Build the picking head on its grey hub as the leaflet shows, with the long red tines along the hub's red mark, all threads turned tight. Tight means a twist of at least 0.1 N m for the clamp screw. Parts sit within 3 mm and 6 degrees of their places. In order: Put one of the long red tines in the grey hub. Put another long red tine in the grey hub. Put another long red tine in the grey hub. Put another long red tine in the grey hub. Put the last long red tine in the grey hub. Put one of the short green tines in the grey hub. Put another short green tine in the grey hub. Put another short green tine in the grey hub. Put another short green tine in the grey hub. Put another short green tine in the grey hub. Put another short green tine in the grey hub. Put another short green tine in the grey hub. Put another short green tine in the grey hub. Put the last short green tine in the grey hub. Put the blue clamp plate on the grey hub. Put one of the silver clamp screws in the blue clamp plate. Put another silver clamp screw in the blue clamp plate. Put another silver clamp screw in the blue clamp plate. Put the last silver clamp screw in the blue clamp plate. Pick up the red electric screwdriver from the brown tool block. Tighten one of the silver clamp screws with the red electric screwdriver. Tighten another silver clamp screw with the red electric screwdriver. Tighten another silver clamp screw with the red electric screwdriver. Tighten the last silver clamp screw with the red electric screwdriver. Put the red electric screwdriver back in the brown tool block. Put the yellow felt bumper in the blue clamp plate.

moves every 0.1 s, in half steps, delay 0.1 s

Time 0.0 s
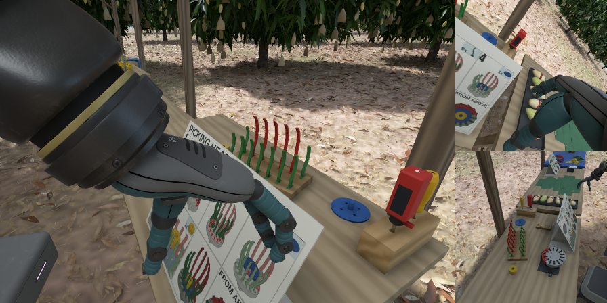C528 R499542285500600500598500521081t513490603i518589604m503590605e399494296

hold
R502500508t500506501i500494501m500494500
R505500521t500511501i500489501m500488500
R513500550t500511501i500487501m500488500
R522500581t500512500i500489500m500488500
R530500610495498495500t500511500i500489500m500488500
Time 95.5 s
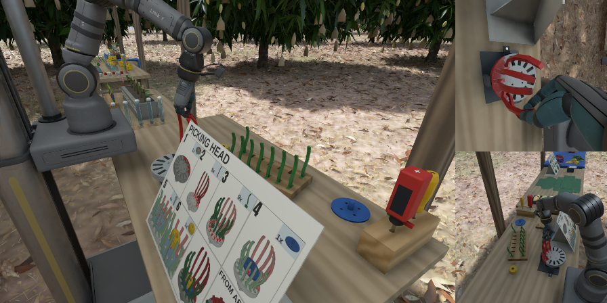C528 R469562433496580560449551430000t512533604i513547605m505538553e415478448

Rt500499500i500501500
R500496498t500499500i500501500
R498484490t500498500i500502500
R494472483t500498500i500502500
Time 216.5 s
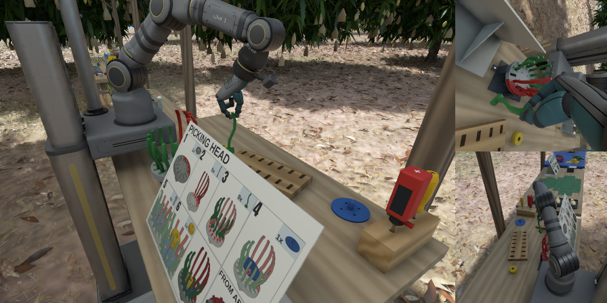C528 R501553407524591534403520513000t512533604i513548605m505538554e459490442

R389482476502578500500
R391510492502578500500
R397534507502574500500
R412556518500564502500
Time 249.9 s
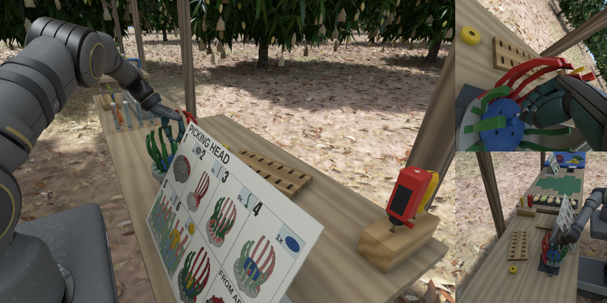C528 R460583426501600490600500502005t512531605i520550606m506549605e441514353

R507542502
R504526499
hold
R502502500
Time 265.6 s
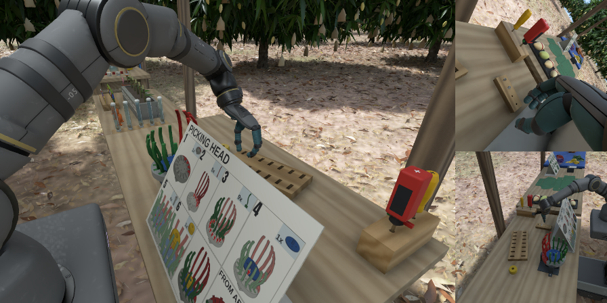C528 R518574385493600494568500427026t512520605i520559605m506558605e466504339

R601586427501506498500
R589594426
R573598428
R558596436500500500500
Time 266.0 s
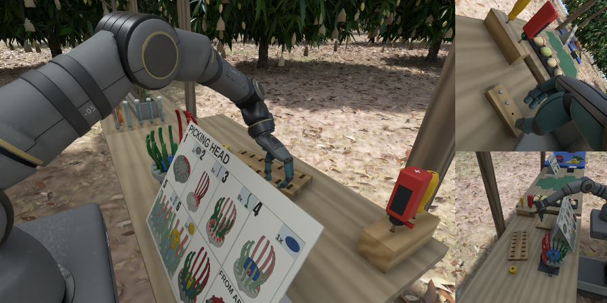C528 R534590373494600494566500425026t512520605i520559605m506558605e475510337

R541586450
R526574465
R514558480
R506544490
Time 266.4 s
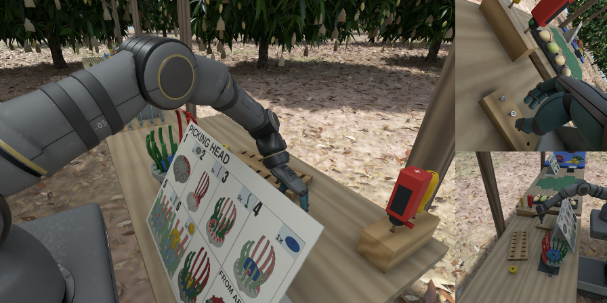C528 R540604366493600494566500425026t512520605i520559605m506558605e479517336

R501526498
hold
hold
hold
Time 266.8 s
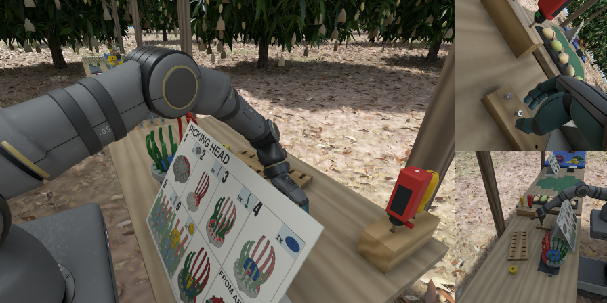C528 R540608366494600494566500425026t512520605i520559605m506558605e479519337

R500508500
R500516500
R500518500
R500512500
R500506500
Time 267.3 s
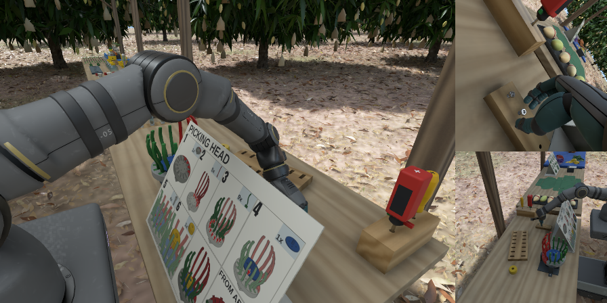C528 R540610366494600494566500425026t512520605i520559605m506558605e479521337

hold
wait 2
R501500498t500505499i500498500m500497500
Rt500508499i500496500m500495500
R501502498t500507500i500496500m500495500
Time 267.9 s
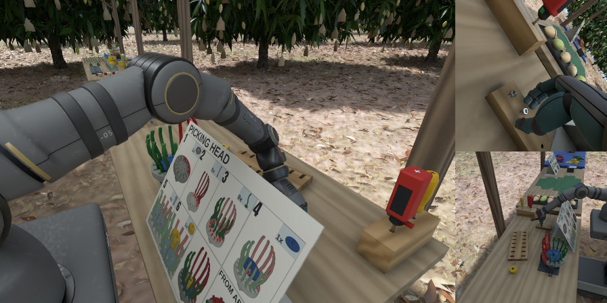C528 R540611366494600494566500425023t512522605i520558605m506557605e479521338

Ri500496500m500495500
Rt500503500i500496500m500495500
Rt500505500i500496500m500495500
R500498500t500505500i500496500m500495500
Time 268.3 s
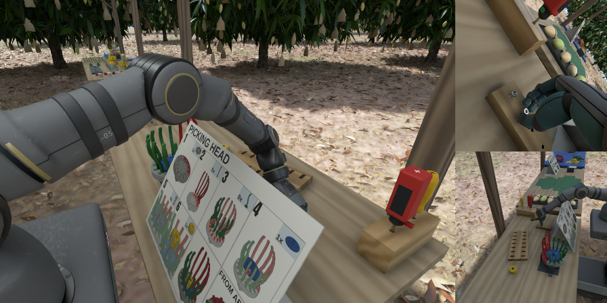C528 R540611366494600494566500425011t512528605i520553605m506551605e479521338

R500496500t500505500i500495500m500495500
R500488500t500500499i500495500m499500500
R500476498t500502499i500499500m499499499
R500462500i500501499
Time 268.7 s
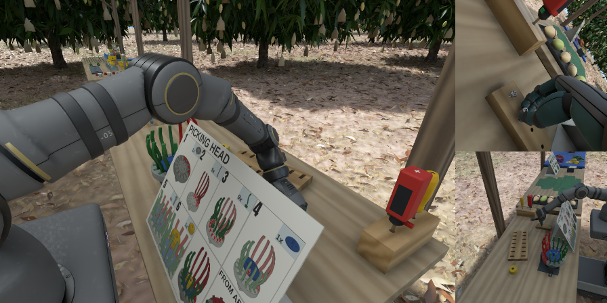C528 R540610366494600494566500425005t512530605i520548606m505548606e479520337

R497452503
R490434511
R480416519
R469390533
